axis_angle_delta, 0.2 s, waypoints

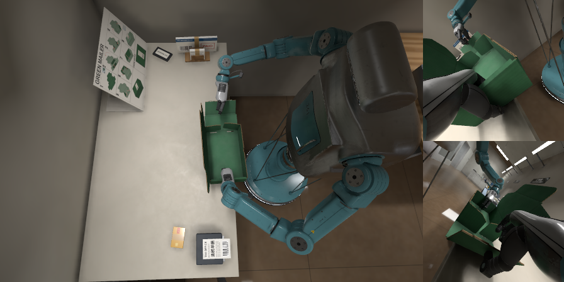R 430 -185 70, 7 38 -92, 19 91 38, 32, tips 15 15 107, 16 79 108, 6 44 74. L 410 156 15, 1 1 -100, -13 99 1, 14, tips 14 -28 125, 20 -53 123, 5 -60 123. Base. Camera 520 364 1218, -3 -32 -95, -100 2 3

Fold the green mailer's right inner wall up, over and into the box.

right position: 0.0 1.6 1.3; rotation: 0.02 0.01 1.00 0.5; gripper: 3.1; thumb: 0.0 0.0 0.0; index: 0.0 0.0 0.0; middle: 0.0 0.0 0.0
left position: -0.1 0.0 -1.3; rotation: 0.79 0.50 -0.35 0.3; gripper: 0.0; thumb: 0.2 -1.6 -0.4; index: 0.1 -0.1 0.0; middle: 0.0 -0.2 0.1
base: 0.0 0.0 0.0
